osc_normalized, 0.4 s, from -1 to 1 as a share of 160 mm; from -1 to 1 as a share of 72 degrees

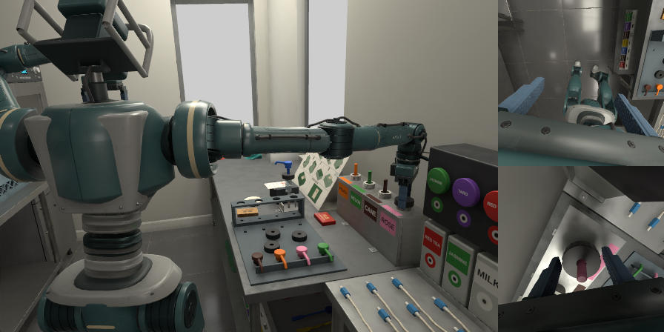R 276 -779 193, 0 0 -100, -86 50 0, 64. L 322 144 487, 0 0 -100, 0 -100 0, 110. Base. Camera -681 -394 595, 96 9 -28, 8 -100 -5

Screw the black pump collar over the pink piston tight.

[-0.002, 0.002, 0.001, 0.000, -0.007, 0.630, -0.16, 0.000, 0.000, 0.000, 0.000, 0.000, 0.000, -1.00, 0.000, 0.000, 0.000]
